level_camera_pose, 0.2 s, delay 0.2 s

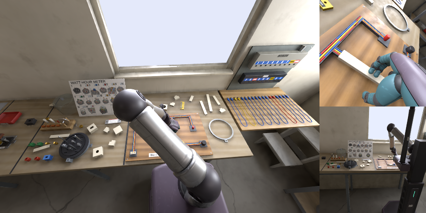R 86 782 424, -13 99 0, 99 13 9, 40, tips 15 17 124, 24 72 124, 6 72 124, -10 40 66, -21 39 60. Base. Head -4 51. Camera 1674, 0 77 64, 100 0 0
R522695356487599500599513509040t500500500i500500500m500500500r500500500l500500500 B500500500 E500500

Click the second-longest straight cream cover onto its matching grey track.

R521691356484599498598516509048t500501500i501510504m501510504
